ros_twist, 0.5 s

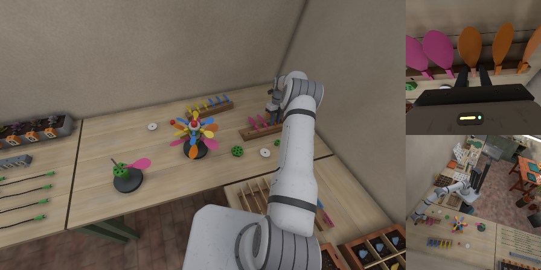R 712 -99 50, -26 -14 -96, 48 -88 0, 26. Base. Head 11 53. Camera -3 165 801, 59 12 -80, 20 -98 0

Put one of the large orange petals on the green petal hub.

twist: {linear: {x: 0.000, y: 0.000, z: -0.001}, angular: {x: 0.00, y: 0.00, z: 0.00}}
gripper: {position: 0.009}
cmd_vel: {linear: {x: 0.000, y: 0.000}, angular: {z: 0.000}}
head: {pan: 0.00, tilt: 0.00}
